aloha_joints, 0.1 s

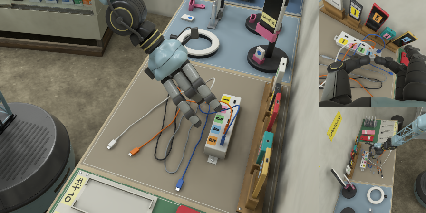R joints -14 47 -18 103 -5 -17 79, 929 -15 133, 75 -10 -65, 23 -89 40, 9, tips 0 -18 159, 30 95 176, 0 14 160, -30 95 176. Torso joints 522. Camera 1022 -598 721, -23 64 -73, 94 33 -1
[-0.251, 0.813, -0.310, 1.805, -0.089, -0.297, 1.381, 0.06, 0.000, -0.018, 0.159, 0.030, 0.095, 0.176, 0.000, 0.014, 0.160, -0.030, 0.095, 0.176, 0.522]

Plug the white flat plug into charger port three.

[-0.295, 0.882, -0.336, 1.763, 0.040, -0.406, 1.449, 0.00, 0.000, -0.002, 0.149, 0.030, 0.094, 0.177, 0.000, -0.010, 0.144, -0.030, 0.094, 0.176, 0.521]
